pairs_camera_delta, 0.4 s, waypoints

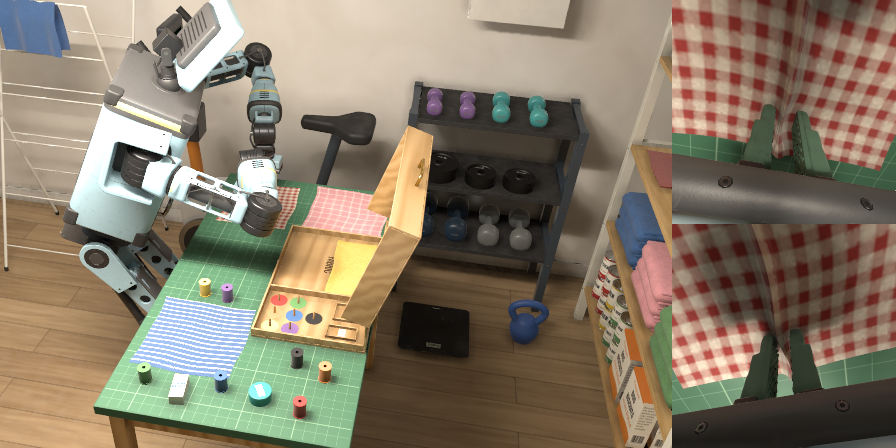R -267 -25 2226, -4 81 58, 98 14 -12, 13. L -243 -126 2374, -4 82 57, -98 -14 12, 17. Base. Camera 1280, 4 -82 -57

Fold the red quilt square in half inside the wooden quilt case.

R: position x=-2 y=+4 z=+3 rotation rx=+0.1 ry=-0.3 rz=+0.5 grip=-13 | L: position x=+0 y=+4 z=+3 rotation rx=+0.3 ry=+0.0 rz=+0.1 grip=-13 | base forward=+0 left=+0 turn_left=+0.0
